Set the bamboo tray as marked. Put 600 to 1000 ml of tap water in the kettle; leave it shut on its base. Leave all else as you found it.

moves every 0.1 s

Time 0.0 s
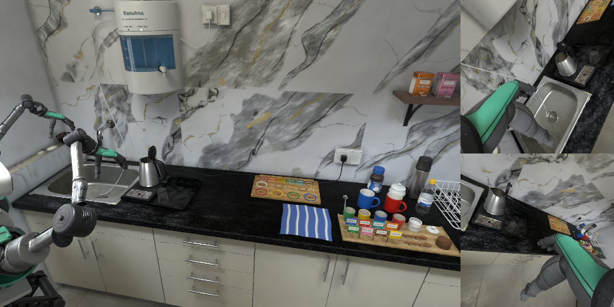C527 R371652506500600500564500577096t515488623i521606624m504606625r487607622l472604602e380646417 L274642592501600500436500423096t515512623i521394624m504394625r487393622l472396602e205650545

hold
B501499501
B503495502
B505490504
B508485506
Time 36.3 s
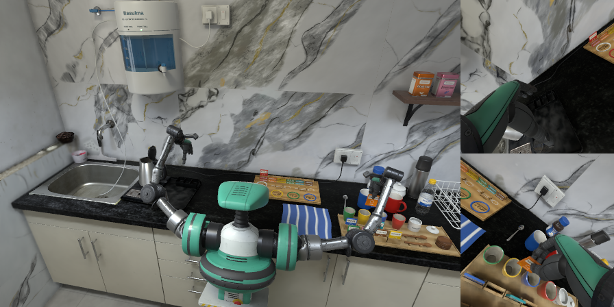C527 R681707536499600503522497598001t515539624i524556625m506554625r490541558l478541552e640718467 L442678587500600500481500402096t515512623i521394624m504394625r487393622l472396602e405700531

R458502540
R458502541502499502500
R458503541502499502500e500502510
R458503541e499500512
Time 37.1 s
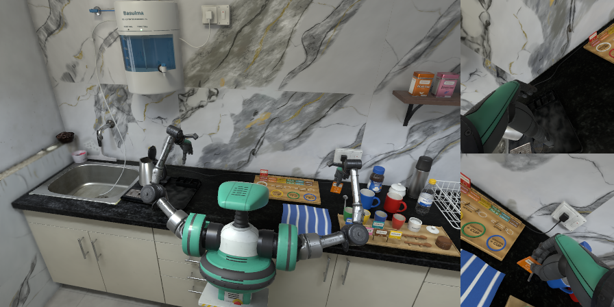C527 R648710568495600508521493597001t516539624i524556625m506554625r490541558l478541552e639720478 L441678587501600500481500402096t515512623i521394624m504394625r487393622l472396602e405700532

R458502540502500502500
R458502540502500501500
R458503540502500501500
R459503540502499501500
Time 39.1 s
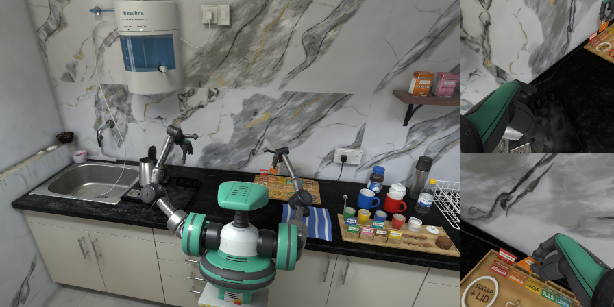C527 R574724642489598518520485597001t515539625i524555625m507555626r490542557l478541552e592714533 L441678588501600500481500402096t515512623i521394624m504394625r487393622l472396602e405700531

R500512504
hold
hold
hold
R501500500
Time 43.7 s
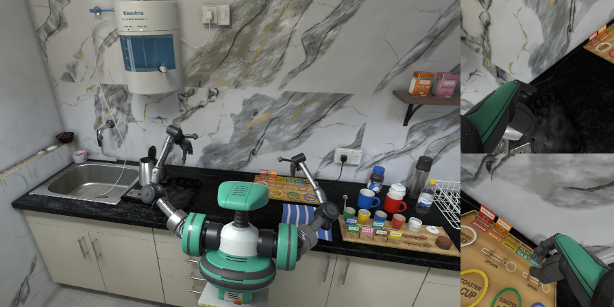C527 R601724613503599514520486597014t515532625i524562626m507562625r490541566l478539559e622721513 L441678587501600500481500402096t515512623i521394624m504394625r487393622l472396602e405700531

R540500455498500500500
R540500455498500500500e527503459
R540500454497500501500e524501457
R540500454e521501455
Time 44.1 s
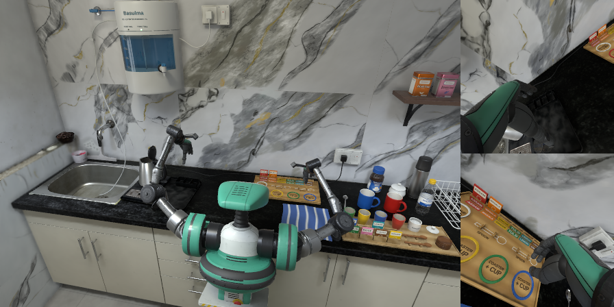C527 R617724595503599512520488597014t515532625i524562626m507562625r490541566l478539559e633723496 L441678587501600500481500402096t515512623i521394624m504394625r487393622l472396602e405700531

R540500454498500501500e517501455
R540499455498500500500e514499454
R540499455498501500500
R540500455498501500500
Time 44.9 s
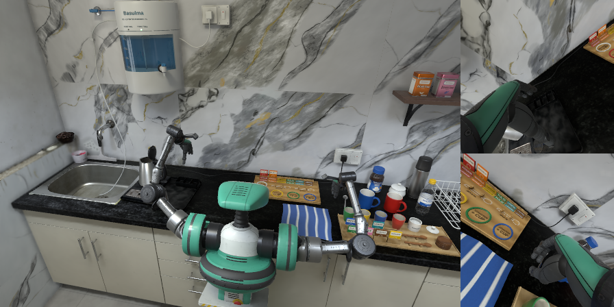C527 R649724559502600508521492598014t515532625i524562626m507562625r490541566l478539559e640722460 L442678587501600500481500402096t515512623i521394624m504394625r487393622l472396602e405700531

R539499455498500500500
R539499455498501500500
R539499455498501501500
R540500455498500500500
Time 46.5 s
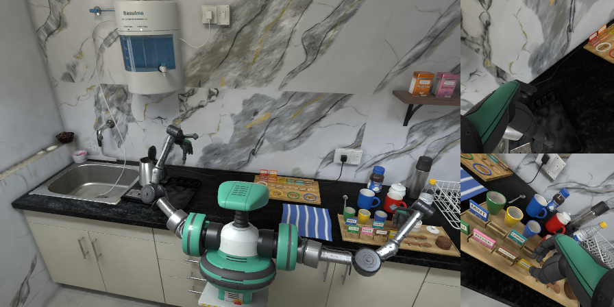C527 R701729499500600501522499598014t515532625i524562626m507562625r490541566l478539559e635719438 L442678587501600500481500402096t515512623i521394624m504394625r487393622l472396602e405700531

hold
hold
hold
R499507500
R499515501
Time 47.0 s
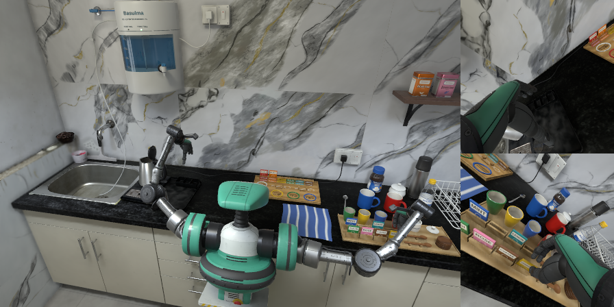C527 R701730499500600500522500598014t515532625i524562626m507562625r490541566l478539559e635719437 L442678587501600500481500402096t515512623i521394624m504394625r487393622l472396602e405700531

R499519501
R500517500
R500511499
hold
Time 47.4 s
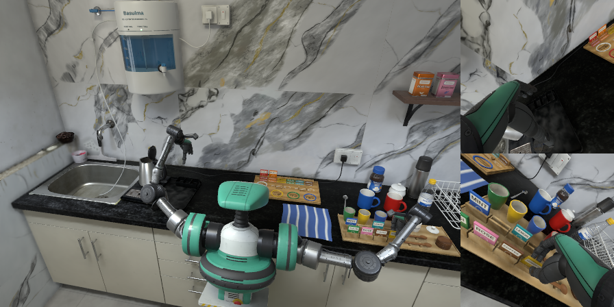C527 R701736499500600500522500598014t515532625i524562626m507562625r490541566l478539559e633720434 L442678587501600500481500402096t515512623i521394624m504394625r487393622l472396602e405700531

hold
hold
R500500500t500507500i500494500m500495500
hold
Rt500507500i500493500m500495500
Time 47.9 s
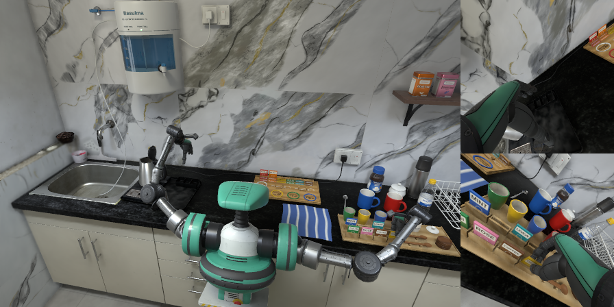C527 R701737499500600500522500598004t515538625i524557626m507557625r490541566l478539559e633720434 L442678587501600500481500402096t515512623i521394624m504394625r487393622l472396602e405700531

Rt500506499i500493499m500495499
R500494500t500502499i500498499m500494500
R500485500t500507498i499497499m500498499
R500475500t501512496i499495498m499498498r500500497l501500498
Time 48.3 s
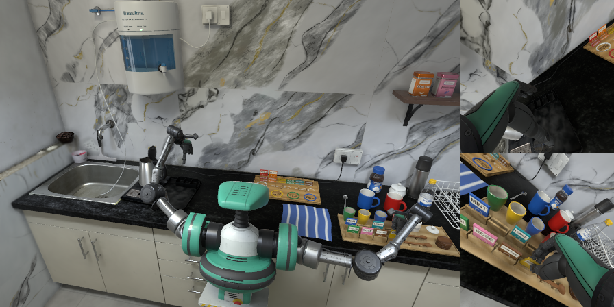C527 R701733499500600500522500598001t515539625i524555626m507555626r490541566l478539559e634719435 L442678587501600500481500402096t515512623i521394624m504394625r487393622l472396602e405700531

R499467500
R499462501t501510497i499495498r500500497l501500497
R498461503m500496498r500500497
R495464506m500495498l500500498
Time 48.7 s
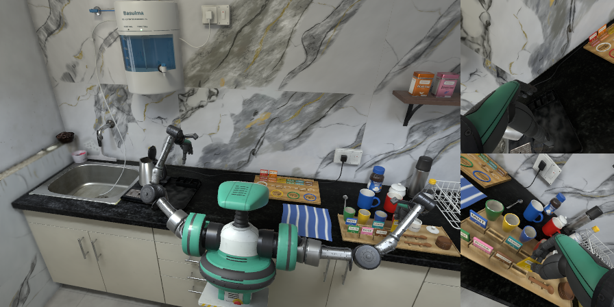C527 R701718500500600501522499598001t515540625i524555626m506557625r491541562l479539556e637718444 L442678587501600500481500402096t515512623i521394624m504394625r487393622l472396602e405700531

R491467510r499500497l500500498
R485471519500500501500
R477477529r500501497l500501498
R470484536501500500500
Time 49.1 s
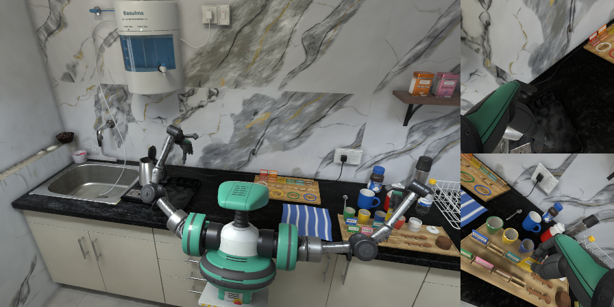C527 R694708508499600501522499598001t515540625i524555626m506556626r490541559l479540554e640719459 L442678588500600500481500402096t515512623i521394624m504394625r487393622l472396602e405700531

R466493540501500500500
R464499543502499501500t502509497r500501499l500501499
R464502545502499502500
R464503545502500502500
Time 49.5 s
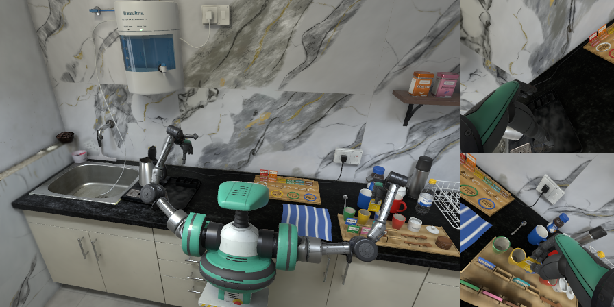C527 R680707525499600503522497598001t515540625i524555626m506556625r490542558l478541552e640720458 L442678587500600500481500402096t515512623i521394624m504394625r487393622l472396602e405700531

R463503545502500502500
R463503545502500502500
R464503545502499502500e502506520
R464503545502499501500
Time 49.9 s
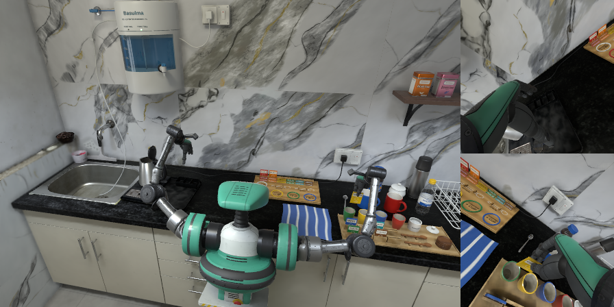C527 R665709543496600505521496598001t515540625i524555626m506556625r490542558l478541552e640722464 L441678587501600500481500402096t515512623i521394624m504394625r487393622l472396602e405700531

R464502544502500501500
R463502544502500501500
R464502544502500502500
R464502544502500502500
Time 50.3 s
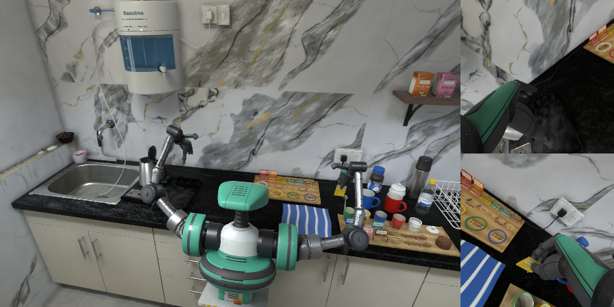C527 R651709561495600507521494598001t515540625i524555626m506556625r490542558l478541552e639724476 L441678587500600500481500402096t515512623i521394624m504394625r487393622l472396602e405700531

R464502544502500501500
R464503544502499501500
R464503544502499501500
R464503544502500501500
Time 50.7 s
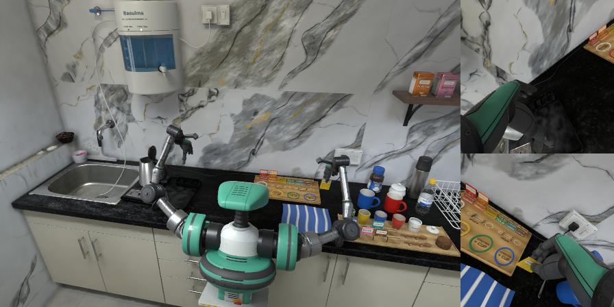C527 R636711579493599509521492598001t515540625i524555626m506556625r490542558l478541552e636726491 L442678587500600500481500402096t515512623i521394624m504394625r487393622l472396602e405700531

R464503544502500501500e486498530
R464502543503500501500
R464502543
R464502544502500501500
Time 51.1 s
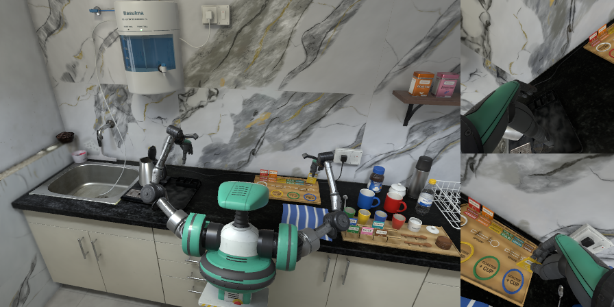C527 R622712597492599512521490597001t515540625i524555626m506556625r490542558l478541552e629724504 L442678587500600500481500402096t515512623i521394624m504394625r487393622l472396602e405700531

R464502544502500501500
R464503544502500502500
R464503543502500501500
R464503543502500501500
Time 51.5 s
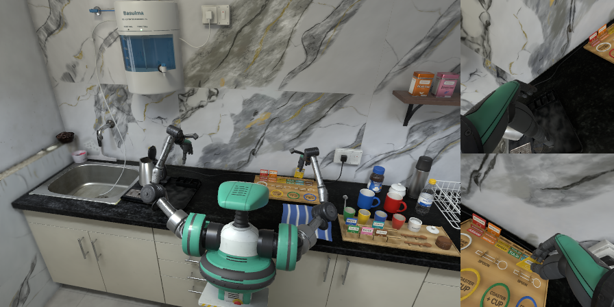C527 R608713615490599513521489597001t515540625i524555626m506556625r490542558l478541552e618722517 L442678587500600500481500402096t515512623i521394624m504394625r487393622l472396602e405700531

R464502544503500501500
R465504544503500501500
R467508543503500501500
R472515538
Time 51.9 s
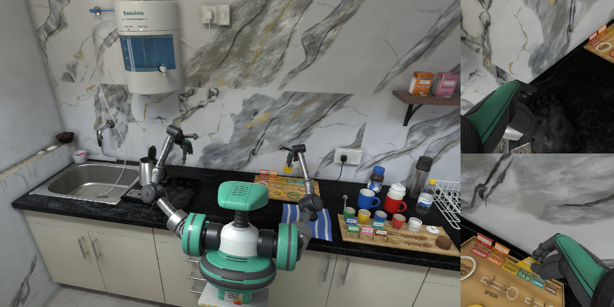C527 R594715632488598516521487597001t515540625i524555626m506556625r490542558l478541552e604717528 L441678587500600500481500402096t515512623i521394624m504394625r487393622l472396602e405700531

R480524530
R489527521
R496526512
R500518506
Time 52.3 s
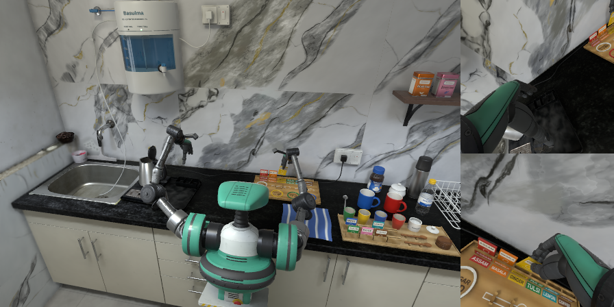C527 R589725640488598516521486597001t515540625i524555626m506556625r490542558l478541552e596718532 L441678588501600500481500402096t515512623i521394624m504394625r487393622l472396602e405700531

hold
hold
hold
hold
R500503500500502501500
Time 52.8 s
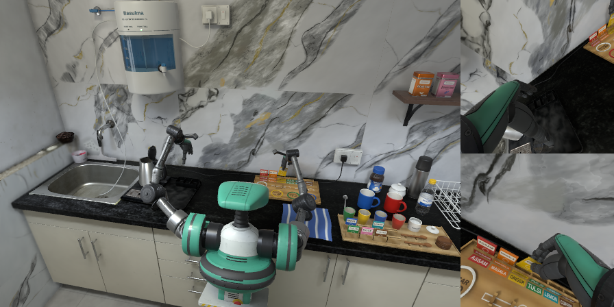C527 R589726640488598517521486597001t515540625i524555626m506556625r490542558l478541552e597719532 L441678587501600500481500402096t515512623i521394624m504394625r487393622l472396602e405700531

R499506501500504502500
R499508501
R500507500
R503506499
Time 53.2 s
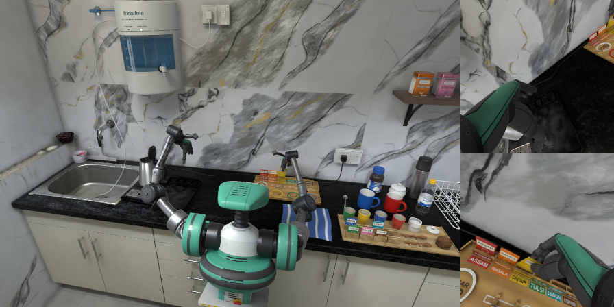C527 R589729641487598517524486596001t515540625i524555626m506556625r490542558l478541552e597721532 L441678587501600500481500402096t515512623i521394624m504394625r487393622l472396602e405700531

R505504499500501499500
R501505500499501496500
R496507501498501492500
R493508503498501491500
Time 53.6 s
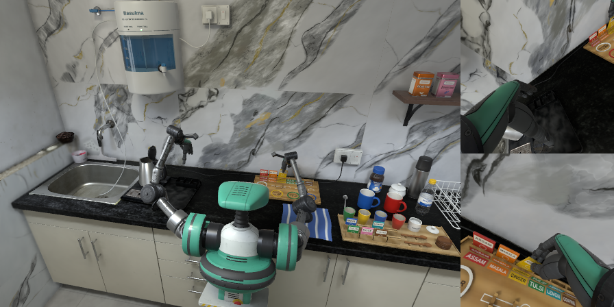C527 R590732641492598516525486596001t515540625i524555626m506556625r490542558l478541552e597722532 L442678587501600500481500402096t515512623i521394624m504394625r487393622l472396602e405700531

R495507505498501492500
R495508505499501494500
R496508504499500495500
R497506502
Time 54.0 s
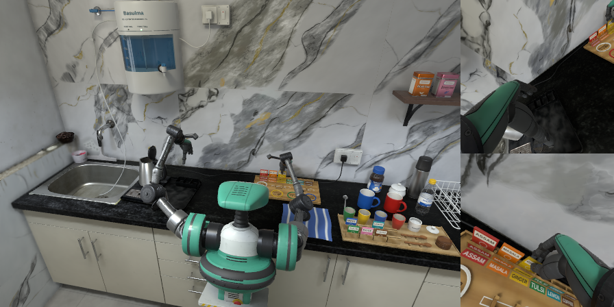C527 R588735642502599514525486596001t515540625i524555626m506556625r490542558l478541552e593722534 L441678587501600500481500402096t515512623i521394624m504394625r487393622l472396602e405700531

R499502501500500499500
hold
hold
Re503496499
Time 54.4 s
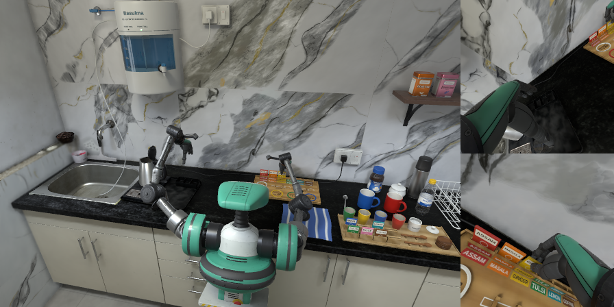C527 R588735643503599514524486596001t515540625i524555626m506556626r490542558l478541552e593722534 L441678587501600500481500402096t515512623i521394624m504394625r487393622l472396602e405700531

Re505492498
Re506488497
Re506487496
Re506485496
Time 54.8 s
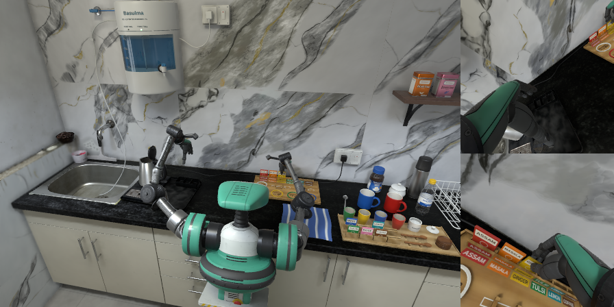C527 R588736643503599514525486596001t515540625i524555626m506556626r490542558l478541552e595718533 L441678587501600500481500402096t515512623i521394624m504394625r487393622l472396602e405700531

Re505486496
R500499500e503486497
Re502485497
Re501484497
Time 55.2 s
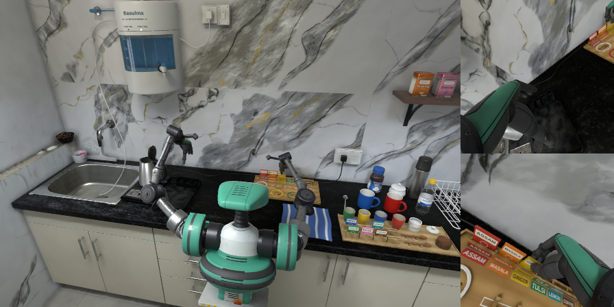C527 R588736643503599514525486596001t515540625i524555626m506556626r490542558l478541552e596712531 L441678587501600500481500402096t515512623i521394624m504394625r487393622l472396602e405700531

Re501485496
hold
hold
hold
Rt502508498m500495497
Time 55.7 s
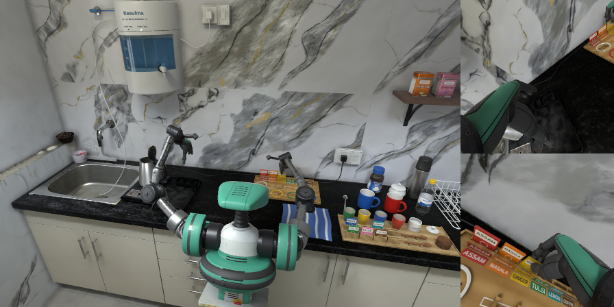C527 R588736643503599514525486596001t515540625i524555626m506556626r490542558l478541552e596708530 L441678587501600500481500402096t515512623i521394624m504394625r487393622l472396602e405700531

Rt501503499i499498499m500498499
Rt500500499i500501500m500501500
Rt500499500
Rt500499500i500502500m500502500
